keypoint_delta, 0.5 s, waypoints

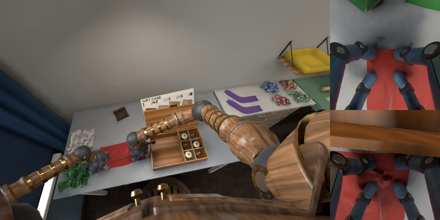R -176 991 280, 0 100 0, -48 0 -88, 49, tips 0 -34 179, 35 0 179, 0 35 179, -35 0 179. L -440 990 199, 0 100 0, -88 0 48, 50, tips 0 34 179, 35 0 178, 0 -35 179, -35 0 179. Base. Camera 1009, 0 83 56, 100 0 0

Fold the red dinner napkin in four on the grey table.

R500494500503501504498501496t500500500i501500500m500500500r500500501 L500490499496499502504499498t500501499i500500500m500500500r500500500 B500500500
